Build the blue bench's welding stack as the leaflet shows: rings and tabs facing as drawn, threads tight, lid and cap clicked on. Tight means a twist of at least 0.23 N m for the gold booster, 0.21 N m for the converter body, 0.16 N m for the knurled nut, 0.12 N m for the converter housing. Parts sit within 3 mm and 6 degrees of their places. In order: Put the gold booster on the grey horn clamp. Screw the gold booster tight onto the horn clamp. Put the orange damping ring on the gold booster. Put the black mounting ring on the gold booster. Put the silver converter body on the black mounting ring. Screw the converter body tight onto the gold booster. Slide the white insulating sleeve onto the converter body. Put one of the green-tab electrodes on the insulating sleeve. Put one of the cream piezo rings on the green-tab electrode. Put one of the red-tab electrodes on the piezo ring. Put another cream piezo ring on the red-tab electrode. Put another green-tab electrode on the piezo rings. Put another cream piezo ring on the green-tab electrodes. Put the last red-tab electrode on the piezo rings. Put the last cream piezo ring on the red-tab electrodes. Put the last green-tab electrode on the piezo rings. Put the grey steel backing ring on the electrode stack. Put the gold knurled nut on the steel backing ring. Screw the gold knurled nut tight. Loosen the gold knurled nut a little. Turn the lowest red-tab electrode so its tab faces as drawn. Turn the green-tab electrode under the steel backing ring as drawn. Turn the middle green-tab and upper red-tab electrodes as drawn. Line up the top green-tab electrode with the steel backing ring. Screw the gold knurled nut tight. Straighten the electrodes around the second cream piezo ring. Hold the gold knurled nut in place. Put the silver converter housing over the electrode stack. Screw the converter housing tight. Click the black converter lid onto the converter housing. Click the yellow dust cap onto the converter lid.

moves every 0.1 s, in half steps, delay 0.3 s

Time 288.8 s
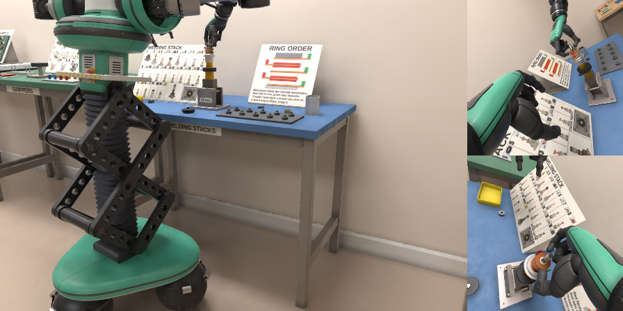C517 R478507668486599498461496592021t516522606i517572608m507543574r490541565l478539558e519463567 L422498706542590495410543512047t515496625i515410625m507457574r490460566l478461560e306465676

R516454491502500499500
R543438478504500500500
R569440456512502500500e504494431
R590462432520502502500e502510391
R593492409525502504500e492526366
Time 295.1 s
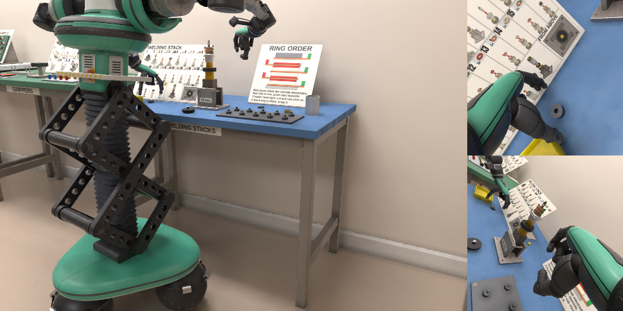C517 R508513621484591539465458584021t516522606i517572608m507543574r490540566l479539559e499469506 L403557707500600500416500446085t515504624i523407625m506402625r490460566l478461560e307474676

Lt500495500i500505500m500505500
Lt500497500m500505500
Lt500502500i501500500m500501500
Lt500496500i500501500m500503500r500500499l501500499
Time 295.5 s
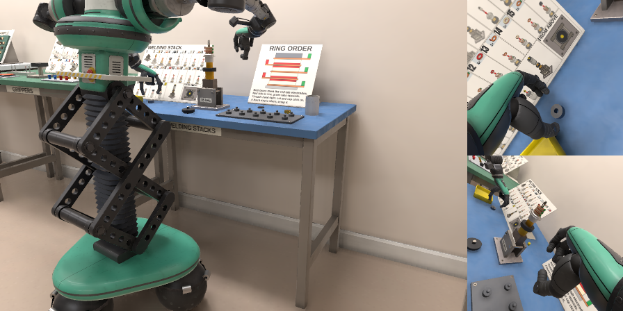C517 R508513621484591539465458584021t516522606i517572608m507543574r490540566l479539559e499469506 L403557707500600500416500446054t515489624i523421625m506418625r490460566l478461560e307474676

Lt500498500i500501500r500500501l501500500
Lr500500501
Lt500494499i500504499m500504499r500500499l500500499
Lt500499500i501500500m500501500r500500499l499500500
Li500499500m500499500r500500501l500500501
Lr500500501l500500501
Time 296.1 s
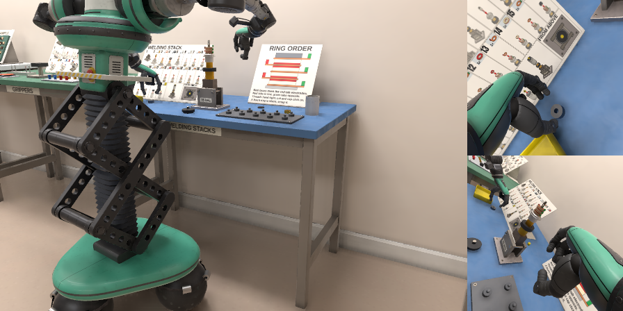C517 R508513621484591539465458584021t516522606i517572608m507543574r490540566l479539559e499469506 L403557707500600500416500446046t515484624i523423625m506423625r490460566l479461560e307474676

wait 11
L500500500t500497500i500502500m500503500
L500508500503500501500i500501500m500501500
L498520501t500492499i500503500m500503499r500500498l501500498
L498534501t500499500i500499500m501500500r500500499l501500500
